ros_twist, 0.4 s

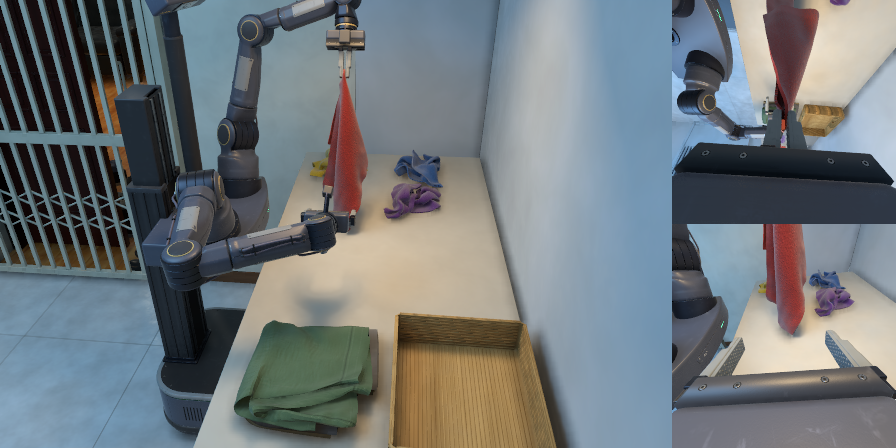R 421 -205 204, 0 95 -31, 100 0 0, 110. L 429 109 494, 0 -50 -87, 100 0 0, 7. Base. Camera 589 -1512 973, -10 85 -52, 99 11 -1

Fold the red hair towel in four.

right_twist: {linear: {x: 0.000, y: 0.000, z: 0.000}, angular: {x: 0.00, y: 0.00, z: 0.00}}
right_gripper: {position: 0.110}
left_twist: {linear: {x: 0.000, y: 0.000, z: 0.000}, angular: {x: 0.00, y: 0.00, z: 0.00}}
left_gripper: {position: 0.008}
cmd_vel: {linear: {x: 0.000, y: 0.000}, angular: {z: 0.000}}
